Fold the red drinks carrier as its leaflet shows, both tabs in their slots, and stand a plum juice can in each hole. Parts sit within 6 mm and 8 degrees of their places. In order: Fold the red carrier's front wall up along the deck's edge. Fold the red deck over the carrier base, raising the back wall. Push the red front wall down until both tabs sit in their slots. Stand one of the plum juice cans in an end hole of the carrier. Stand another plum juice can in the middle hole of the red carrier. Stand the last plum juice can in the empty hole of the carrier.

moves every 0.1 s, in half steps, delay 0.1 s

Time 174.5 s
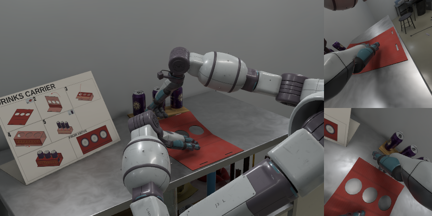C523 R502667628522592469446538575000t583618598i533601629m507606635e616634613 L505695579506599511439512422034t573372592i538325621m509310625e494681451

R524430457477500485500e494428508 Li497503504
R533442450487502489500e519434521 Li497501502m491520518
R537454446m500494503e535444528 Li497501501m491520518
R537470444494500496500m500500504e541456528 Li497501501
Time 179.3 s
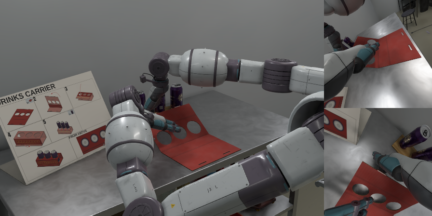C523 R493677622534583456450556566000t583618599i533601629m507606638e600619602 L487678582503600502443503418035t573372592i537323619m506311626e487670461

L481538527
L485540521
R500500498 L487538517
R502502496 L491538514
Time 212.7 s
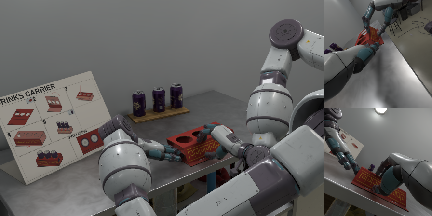C523 R532676577453561564465421549039t521529653i530588655m505588655e605587602 L486694560507599508426510433035t573372592i538323619m506310625e492672440

Lm501532526
R494498504490500491500m501498500e529504528 Li500500499
R490494505477500483500e563520561 Li500499498
R485490511469500478500e580530570
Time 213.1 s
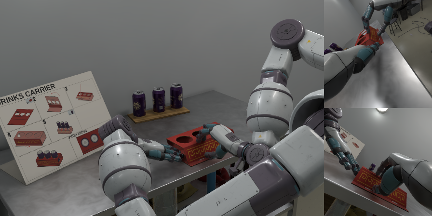C523 R532676577455565562462424552038t521529653i530588655m506588654e606588604 L486694560507599508426510433035t573372592i538323620m506310625e492672440

R481490513467498476500m500499500e573518558 Li500499498m501532527e489492519
R475492515469498478500e558496541
R473494513469498478500e547490528
R473494513469498478500e541488522 Le491490522
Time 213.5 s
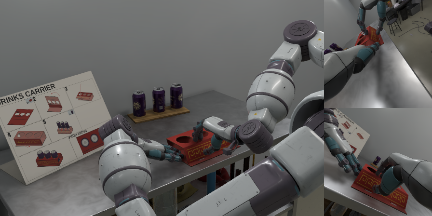C523 R529674578467582546452443567038t521529653i530588655m506588654e620591615 L487694560507599508427510433035t573372592i537324621m506310625e491673440

R473494517469500478500e537488518 Li501498497m502532526e491488524
R475498517477502475500e516486507 Li501498496e491492520
R471500517486506467500m500502502e489486489 Li501498495
R469506510496508462500e461482472 Lm502531525
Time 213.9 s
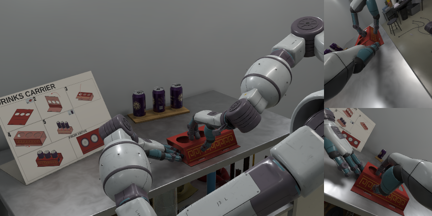C523 R526672580482593532445464575036t521529653i530588655m506583652e626588618 L487694560506599508427510433034t573372592i537324622m506311626e492673440

R474512509506510462500m499505503e444480459 Li501496493
R484514505509508474500m500506503 Li500499500
R490514505505504488500m500507503 Li499502503
Rm500508503 Li499503504
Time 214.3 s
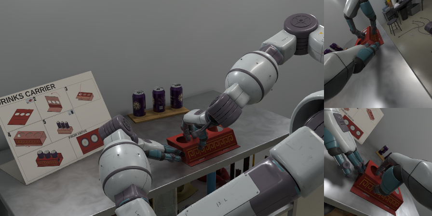C523 R523672580504593535444473578036t521529653i530588655m505583653e617584611 L487694560507599508427510433036t573372592i538320616m506310625e492673440

Rm500508503
Rm500509504
R498512504500500498500m500509504 L500538498
R500514498506502494500
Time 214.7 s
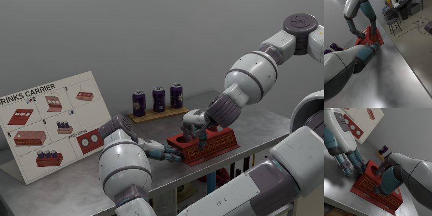C523 R524672580504593536443473578038t521529653i530588655m505586654e616584611 L487694560506599508427510433035t573372592i537323619m506310625e492673440

R502516492511504491500m501508503e473524487
R505516488510504493500e476536493 Lm503532525
R509514488508502496500e486536499
R511510489506500500500m500499500e492526502
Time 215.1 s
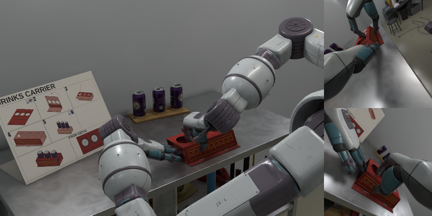C523 R525672578509590542444470577042t521529653i530589655m506595657e613587609 L486694560506599508427510433035t573372592i537323619m507310625e492673440

R511508487506500502500i499497500m500496499e496530504
R513506485506500504500m500492498e498532506
R513506485506500504500i499491499m500494499e496534504 Lm501533526
R511510487504500502500i500491499m500496499e496536504
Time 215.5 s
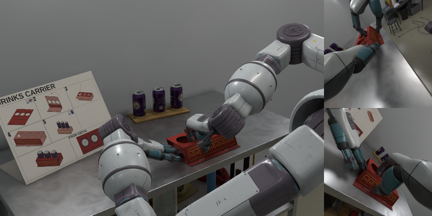C523 R527672575506589546445465575043t521529653i530593656m506591656e611592609 L486694560507599508427510433035t573372592i537323619m507310625e492673440

R507508488502502500500i500488498e498528504
R507510490i500486497m500499499e498532504 Lm501533526
R507508490500500498500i500483497e500526504
Ri500483497e502524506 Lm500532526
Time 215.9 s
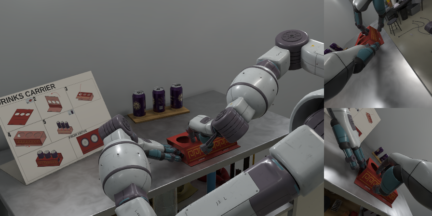C523 R528672573505588548446462575042t521529653i529595655m506588655e611597610 L486694560506599508426510433035t573372592i537323619m507310625e492673440

Ri500482497
R500514504498500498500i500485497 Lm501531526
Ri501485497
R500514502i501485497
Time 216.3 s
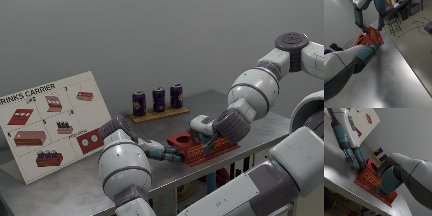C523 R529672573504587548446461575039t521529653i529589655m506588655e611600610 L486694560507599508426510433035t573372592i537323619m506310625e492673440

L502524498477502515500
Ri501485497 L502512500479504511500
R500512500i501484497 L502508502484508509500
R500508502e506516506 L500508506488510505500m503528522
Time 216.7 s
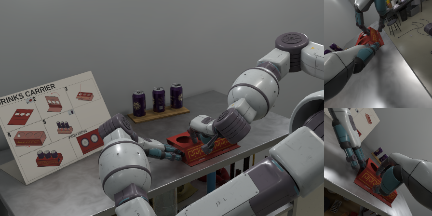C523 R529672573504587549446461575039t521529653i530588655m506588655e611600610 L487693560508599507426511434033t573372592i537323619m505314630e491673440

R494496508492498498500e513504511 L508514508490510503500m503528521
R485486515484498497500i500487497e525488517 L517522511490508503500m503521516e497500524
R479484521474496499500i499492498e539492526 L520536509490506507500m504518513
R475486525466496502500i499507501e552510537 L514548505i500500501m504515511
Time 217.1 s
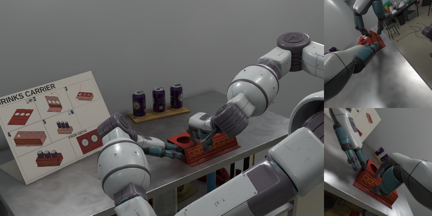C523 R527670574504590543445466576031t521529653i530574652m506588655e613600612 L489692562512599509423515437029t573372592i537324620m505322637e491675444

R477496527460494506500i500512503e556528539 L510566501i500499500m504514510
R472496529460494506500i500512503 L506578500m505515512
R471496527460494506500 L504572500m504517515
R473498525462494506500i500503500 Li500499498m504520519
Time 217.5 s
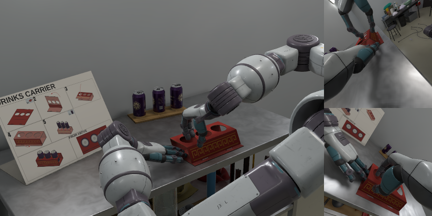C523 R522668577501598518442486581037t521529653i530585655m506588655e623603619 L489698563515598513424520438037t573372592i537321618m507309623e494677442

R481500521472496505500 L508544500m503524522
Li500501501m503525524
L508538500475504521500i500504504m502526525
Li500505505
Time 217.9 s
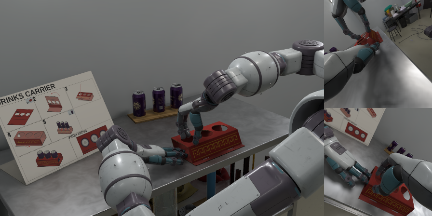C523 R519667579499600502441497581038t521529653i530587654m506588655e630608623 L490699563516598514424522438039t573372592i538319615m507306620e494678442

Li500506506m502528527
Li500504505m501529527
Li500504505m501530528
Li500505506m501531529
R508504506498500500500 Lm501532529
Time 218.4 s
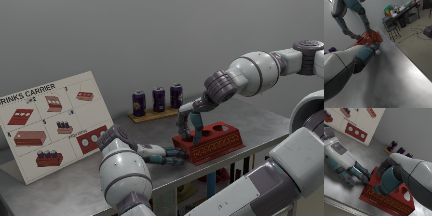C523 R519667579498600503441497581038t521529653i530587654m506588655e630609623 L490699563516598514424521439039t573372592i538320615m508306620e494678442

R528506509496502498500e527498513 Li499505507m500533530
R531514512 Li499506508m500534530
R518524505 Lm500535531
R502532502 Li499509510m500536531
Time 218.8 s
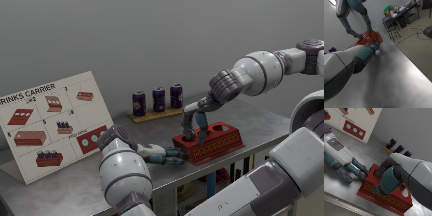C523 R524669580499600501442498581038t521529653i530587654m506588655e634609625 L490699563516598514424521439038t573372592i537320617m507306621e494678442

R494534502 Li500509510m501537531
R496528504 Li500509510
R498522502502500502500 Li500509510m500537530
R498514502 Li500509510m500537530
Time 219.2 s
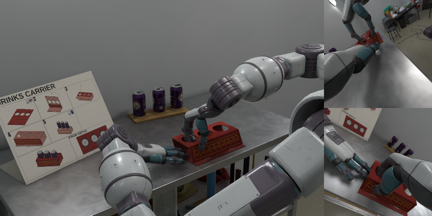C523 R524674580499600501442498581038t521529653i530587654m506588655e634612625 L490699563517598514424522439037t573372592i537322618m507308622e494678443

hold
hold
hold
R498506500508500504500t500503500i500498500m500498500 Li501509509
R500508498514500509500t500505500i500495500m500495500e492492496
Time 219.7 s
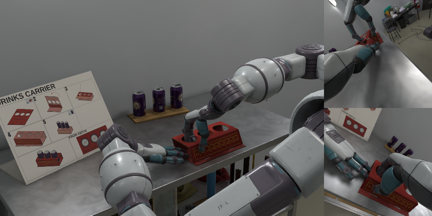C523 R524675580498600502442497581038t521529653i530587654m506588655e635613625 L490698563517598514424522439036t573372592i537322619m506308623e494678443

R500510496517500511500e494492498
R498508498513500511500t500504499i500499500m500500499e492494496 L500540496
R498510500508500506500t500506498i500500499m500501499 L500522500
Rt501507498i500497499m500499499 L502504506477504523500i501509509
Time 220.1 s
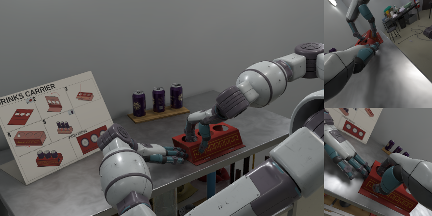C523 R525675579491599512442485580030t521532653i530583655m506583654e633612625 L491698563517598514424522439036t573372592i537323619m506309623e494678443

Rt501507499 L504492508
L506490504i501505505
Ri500499500 L506498500m500529521
L504508500i500494494m501529519
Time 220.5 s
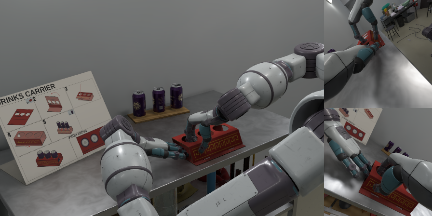C523 R525676579490599513442483580028t521533653i530582654m506583653e633612625 L492693565513599510422517440027t573372592i538331628m506319634e492676446

L508518504i499492492m502526517
L514522507m502523516
L514528507i500496496m502521514
Ri500498500 L512534507486502509500m502517512
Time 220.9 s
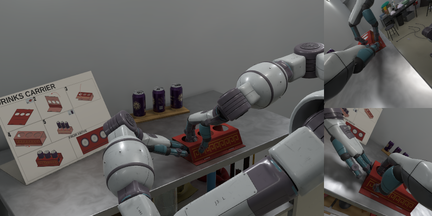C523 R525676579490599513442484580028t520533653i530582654m506582653e633612625 L493692565512599510422515439027t573372592i538326623m505324639e492676447

L510546505i500496496m502514510
Rt503508498i500497499m500499500 L508562502i500497496m502512509
Ri500496499 L506576500m503510508
Rt503509498i500495498 L508582500m503512509
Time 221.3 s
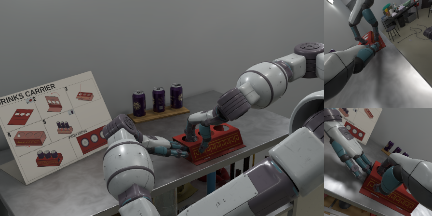C523 R525676579490599513443483580028t520534653i529583654m506582653e634612625 L493694566515598513423520439031t573372592i538322619m505319635e494678445

Rt503510499i500494499m500499500 L510572503i500501500m503511510
Rt503510498i501493499 Lm503512513
Rt503511498m500499500 Li500501502m503515516
Rt503512497i501492498m500499500 Li500500501m502518519
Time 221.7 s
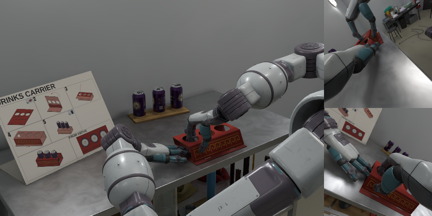C523 R525676579490599513443484580027t520534653i529583654m506581653e634612625 L493699566517597515424523439038t573372592i538321616m506306621e495680444

Rt503513497i500492498m500499500 L512538503i500502503m502520521
R492504504t503514497m500499500 Li499505506m502521522
R492500504t503512498 Li499505507m502522523
R492498504t503510498i501494499 Li500506507m502524524
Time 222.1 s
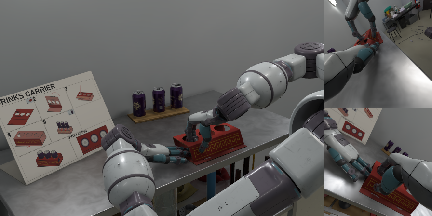C523 R525676579490599513443484581026t520535653i529582654m506580653e633612625 L493700566517597514424522439039t573372592i538319615m506305619e495680444

R494494504t503509498i501495499m500501500 Li500506508m502525525
R494492504t503507498i501497499m500502500 Li500507508
R494490504t503505499i500498499 Li500507508m502526525
R494488504t502504499 Li499508508m502526525
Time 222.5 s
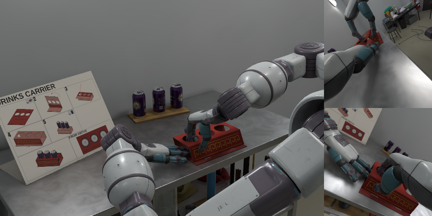C523 R525675579490599513443484581027t521535653i529583655m506581654e634611625 L494699566518597514424523439038t573372592i538320617m506306621e495680444

R494488502t501506499i500495499 Lm502527526
R496492502t500510498i501492498m500498500 Li499508508m502528526
Rt500513497i501489497m500497499 Lm502529526
R496500502t500511497 Li499507508m502529526
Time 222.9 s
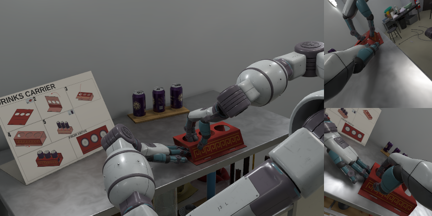C523 R525673580490599513443483580024t522538652i529584654m506581654e634611625 L494699566518597515424523439037t573372592i538322617m506307622e495680444

Rt500509498i500491498 Li499508509m502530526
Rt499507498i500492498m500498500 Lm502530526
R494500502498500498500t499505499i500493499m500499500 Lm502531527
R494506506486502491500t499504499i501494499
R491512512475504483500t499502499i501495499m499500500 Li500507508m502531527
R491512512467504478500t499500500i501496499m500501500e504512502 L506546500m502532527
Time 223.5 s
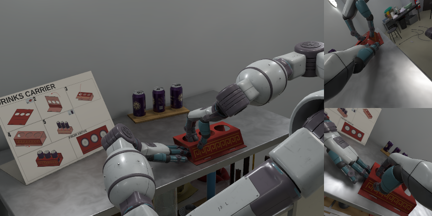C523 R525673580492599511443487581023t522538652i529583655m506581654e634611625 L494699566518597515424523440036t573372592i537323619m506309623e495680444

R491512510465502476500t499499500i500498499e500510500 L506550500i500507509
R494508508465500476500t499500500i500497499e500512500 L506552500m502533527
R494506508465498476500t500502499e500516500 L506554498i500507508m502533528
R493502510465498478500t501504499m500499500 Li499512512m502534528
